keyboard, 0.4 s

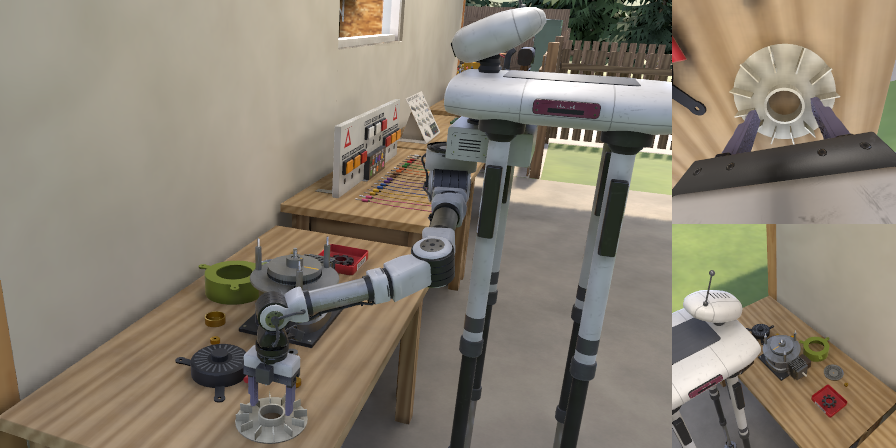R -111 809 1113, -1 100 0, 94 1 -35, 72. Base. Camera 850, 1 33 94, 100 -3 0

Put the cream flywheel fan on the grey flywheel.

> f19
